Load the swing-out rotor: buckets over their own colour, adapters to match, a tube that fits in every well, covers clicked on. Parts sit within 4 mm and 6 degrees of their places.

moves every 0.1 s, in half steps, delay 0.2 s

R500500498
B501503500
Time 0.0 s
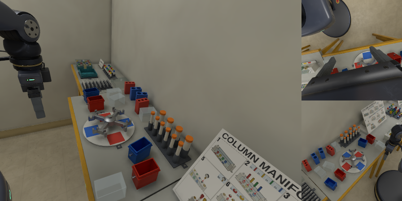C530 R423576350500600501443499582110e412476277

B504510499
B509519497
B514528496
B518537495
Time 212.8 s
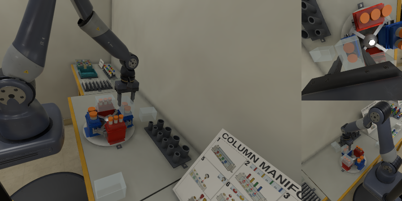C530 R485605415500600501414501449059e436487382

R500510500
R498510498
R498512498
R500510498
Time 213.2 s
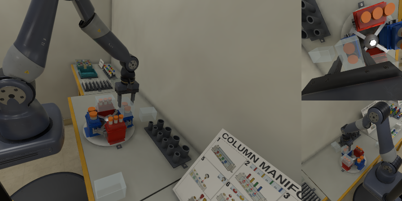C530 R486607416500600501414501449059e437488383

R500508498
R498502498
hold
hold
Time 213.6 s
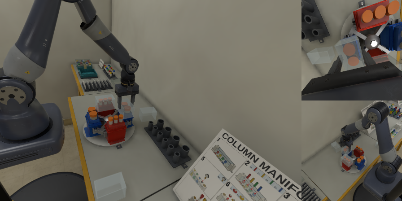C530 R486610415500600501414501449059e438488384

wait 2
R498506498
R498512498
R498516498
R498522498
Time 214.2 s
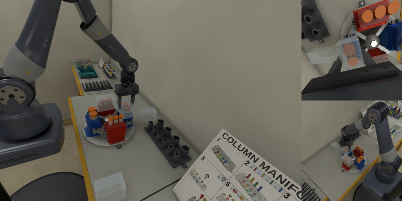C530 R486610415501600501414501449059e438488384

R498526498
R498528498
hold
R498526498
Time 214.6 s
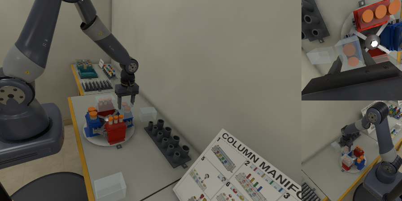C530 R486610415501600501414501449059e439489384

R498518498
R498508498
R498500498
R498492498
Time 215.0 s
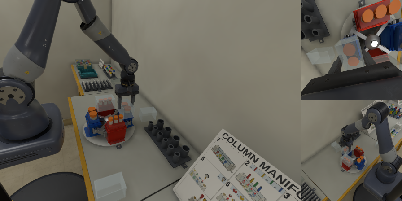C530 R486610416501600501414501449059e438489384

R498490498
R498488498
hold
hold
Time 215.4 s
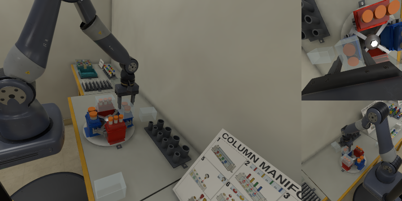C530 R486609415501600501414501449059e438488384

hold
R498498498
R498502498
R498502498
R498500498
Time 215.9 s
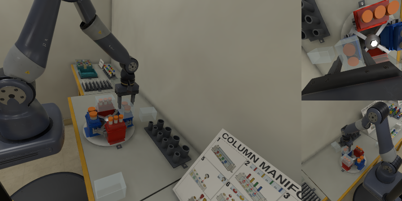C530 R486610415501600501414501449059e438488384

hold
R498498498500498500512
hold
hold
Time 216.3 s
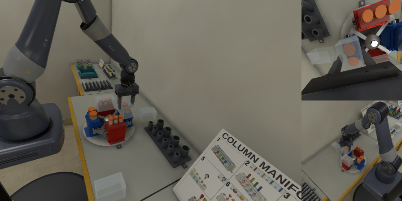C530 R486610415501600501414501449064e438488384

hold
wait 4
R500502500
hold
hold
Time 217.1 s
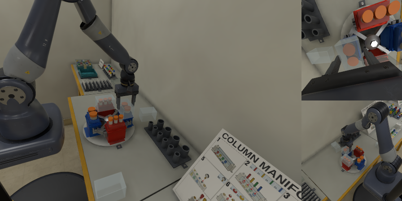C530 R486610415501600501414501448071e438488384

hold
R498472498
R498446498
R500432500
